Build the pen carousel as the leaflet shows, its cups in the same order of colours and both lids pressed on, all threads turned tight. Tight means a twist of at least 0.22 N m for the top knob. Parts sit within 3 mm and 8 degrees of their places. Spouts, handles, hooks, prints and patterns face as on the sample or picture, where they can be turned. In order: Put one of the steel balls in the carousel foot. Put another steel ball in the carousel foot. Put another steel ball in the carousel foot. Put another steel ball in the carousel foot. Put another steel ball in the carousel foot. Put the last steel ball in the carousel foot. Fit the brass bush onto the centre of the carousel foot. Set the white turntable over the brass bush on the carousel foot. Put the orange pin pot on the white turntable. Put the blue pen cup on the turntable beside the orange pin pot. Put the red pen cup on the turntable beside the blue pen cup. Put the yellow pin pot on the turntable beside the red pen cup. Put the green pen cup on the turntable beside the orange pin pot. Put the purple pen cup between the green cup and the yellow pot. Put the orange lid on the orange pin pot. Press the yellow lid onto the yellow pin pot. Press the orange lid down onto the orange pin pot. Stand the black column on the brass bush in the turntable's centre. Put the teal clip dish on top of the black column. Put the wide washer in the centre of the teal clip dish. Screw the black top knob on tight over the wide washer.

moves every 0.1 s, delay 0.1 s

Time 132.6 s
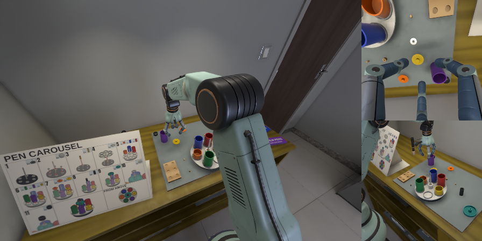C539 R488624381501600500404501528058t500463646i532519646m468519646e523533304

R465516527
R469516524
R478514517
R488511509
R496506504
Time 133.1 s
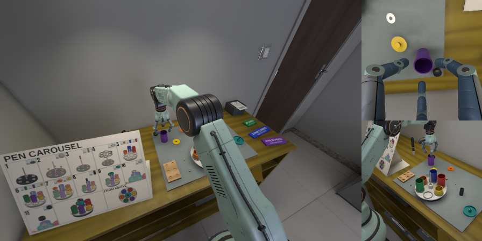C539 R472632393501600500404501528058t500463646i532519646m468519646e512551318

R499502501500500501500
hold
hold
R501505500
R501510500
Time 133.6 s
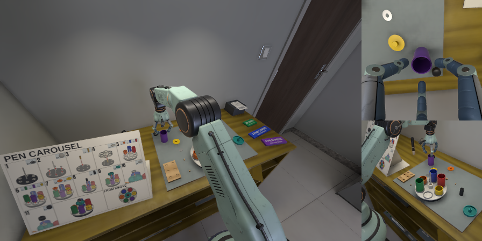C539 R472633394500600500404500528058t500463646i532519646m468519646e512552319

R501512500
R500512500
R500510500
R500508500
R500505500
